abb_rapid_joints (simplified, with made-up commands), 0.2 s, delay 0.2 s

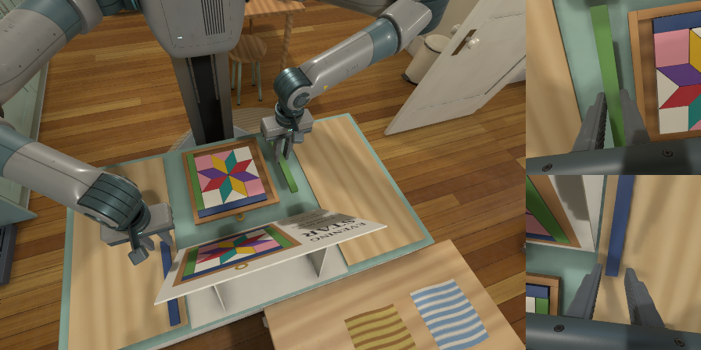R joints 88 39 -96 89 -92 83 -130, 668 -245 53, 0 0 -100, 0 -100 0, 34. L joints 102 33 -113 118 91 -72 83, 516 139 73, 0 1 -100, 0 -100 -1, 20. Torso joints 707. Base. Camera 903 -83 701, -47 20 -86, 31 95 5
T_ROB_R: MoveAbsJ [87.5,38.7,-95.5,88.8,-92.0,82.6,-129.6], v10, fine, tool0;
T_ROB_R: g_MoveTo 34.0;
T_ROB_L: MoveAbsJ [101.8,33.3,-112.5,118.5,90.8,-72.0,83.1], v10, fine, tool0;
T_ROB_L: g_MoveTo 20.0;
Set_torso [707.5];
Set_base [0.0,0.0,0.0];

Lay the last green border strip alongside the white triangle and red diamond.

T_ROB_R: MoveAbsJ [87.4,38.7,-95.6,88.8,-92.1,82.5,-129.6], v10, fine, tool0;
T_ROB_L: MoveAbsJ [99.5,25.3,-111.7,117.5,89.4,-70.8,90.6], v200, fine, tool0;
T_ROB_L: g_MoveTo 0.3;
Set_torso [708.6];
